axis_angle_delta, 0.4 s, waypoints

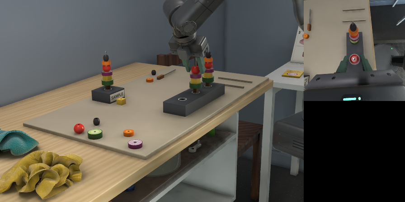R 459 147 129, 17 -47 -86, -94 -34 0, 38. Base. Camera -524 1080 461, 75 -58 -31, -62 -79 -3

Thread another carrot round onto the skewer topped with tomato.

position: -0.3 1.2 0.9; rotation: 0.97 -0.18 0.18 0.2; gripper: 4.1
base: 0.0 0.0 0.0
